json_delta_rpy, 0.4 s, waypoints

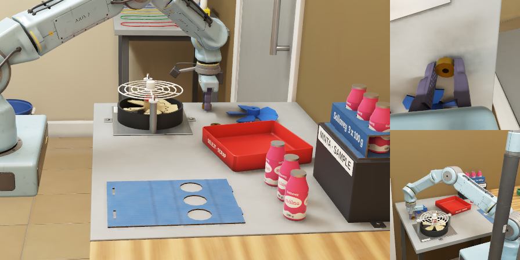R 614 354 16, 0 0 -100, 3 100 0, 25. Base. Camera 319 -1387 572, 14 93 -34, 99 -14 4

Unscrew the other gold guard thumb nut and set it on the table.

{"arm": {"position": {"x": -0.2, "y": -0.1, "z": 0.0}, "rotation": {"roll": 0.0, "pitch": 0.0, "yaw": 0.1}, "grip": 0.49}, "base": {"forward": 0.0, "left": -0.1, "turn_left": 0.0}}
